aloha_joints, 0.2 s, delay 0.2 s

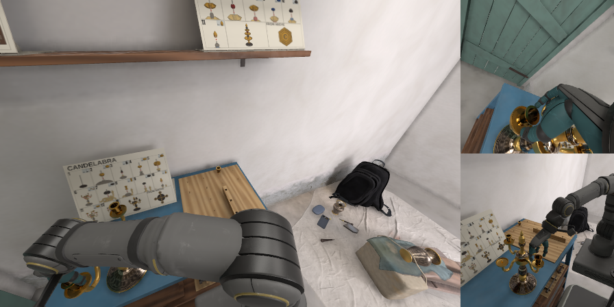R joints -75 8 -12 98 -1 37 4, 267 438 253, -1 0 -100, 51 86 0, 28, tips 13 11 104, 13 67 105, 5 36 62. Torso joints 458. Base. Camera 21 129 707, 76 -29 -59, -36 -93 0
[-1.302, 0.137, -0.205, 1.715, -0.013, 0.649, 0.077, 0.35, 0.013, 0.011, 0.104, 0.013, 0.067, 0.105, 0.005, 0.036, 0.062, 0.458, 0.000, 0.000, 0.000]

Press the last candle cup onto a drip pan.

[-1.209, -0.059, -0.279, 1.832, -0.062, 0.710, 0.168, 0.35, 0.013, 0.010, 0.105, 0.013, 0.067, 0.106, 0.005, 0.036, 0.062, 0.458, 0.000, 0.000, 0.000]
